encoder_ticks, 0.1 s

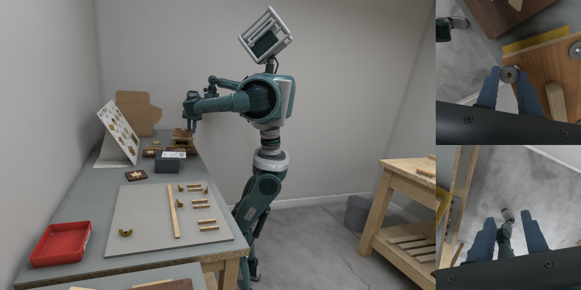R joints 68 76 -61 100 -94 100 47, 419 -433 199, -1 -2 -100, -42 -91 2, 34. L joints 75 -11 -81 63 -109 95 150, 448 -128 117, 0 2 -100, 97 -22 -1, 23. Torso joints 472. Base. Camera -29 1161 498, 22 -92 -32, -96 -25 7
2826,2912,1355,3191,973,3181,2587,34,2899,1921,1128,2767,808,3126,3751,23,472,0,0,2048

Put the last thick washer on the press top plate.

2827,2912,1355,3191,974,3181,2588,34,2895,1898,1124,2727,803,3108,3728,15,472,0,0,2048
